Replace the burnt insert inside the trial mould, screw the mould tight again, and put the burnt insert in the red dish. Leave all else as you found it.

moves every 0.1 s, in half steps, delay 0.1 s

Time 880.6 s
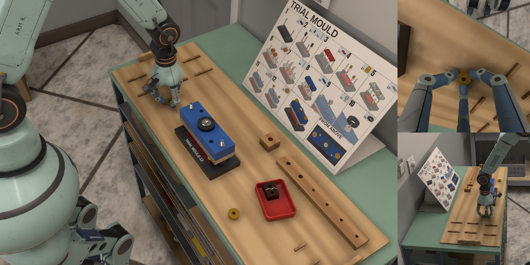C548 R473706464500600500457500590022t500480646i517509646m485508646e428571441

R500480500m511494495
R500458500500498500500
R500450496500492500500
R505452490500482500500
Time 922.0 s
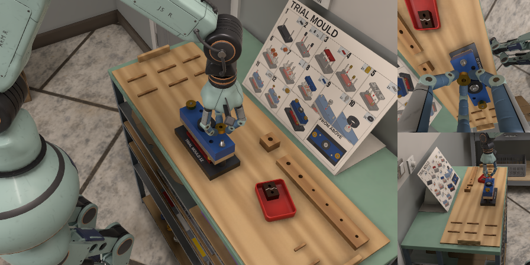C548 R508674407500600500408500539022t500482646i516509647m483509647e433567415

R501502490
R503502490
R503504490
R501504490
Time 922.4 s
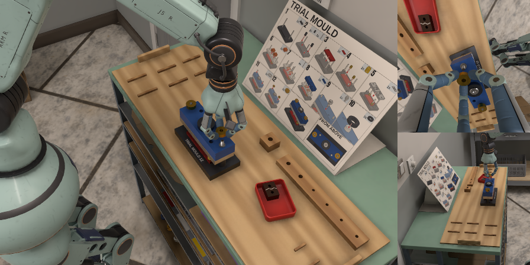C548 R508675405500600500408500539022t500482646i516509647m483509647e434568414

R501502490
R501502490
R501504492
R500508496
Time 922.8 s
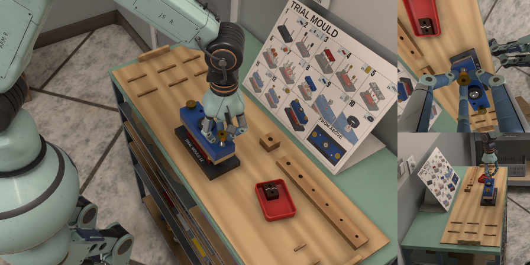C548 R508676402500600500408500539022t500482646i516509647m483509647e434568413

R502510500
R502510502
R500510500
R498512500
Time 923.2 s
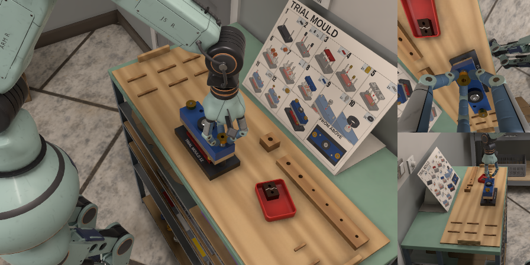C548 R509678402500600500408500539022t500482646i516509647m483509647e435569413

R500512500
R500510500
R500508500
R500500500
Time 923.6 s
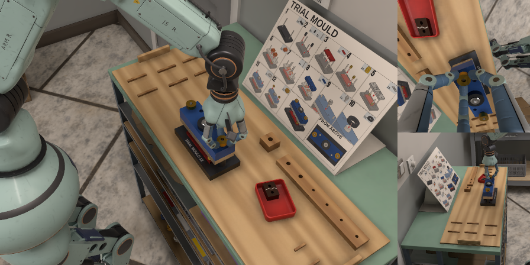C548 R509680402500600500408500539022t500482646i516509647m483509647e436569413

hold
Ri488495494m514494494
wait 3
R500500500500550500500
R500500500500600500500
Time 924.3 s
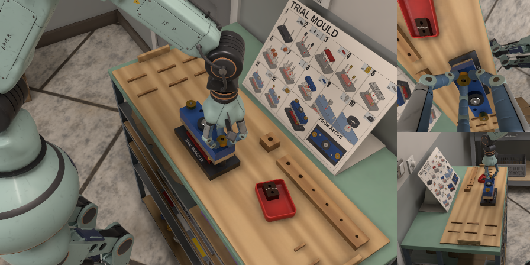C548 R509680402500600500408500539022t500482646i516509647m483509647e436569413

R500500500500618500500
R500500500500620500500
R500500500500618500500
R500500500500618500500
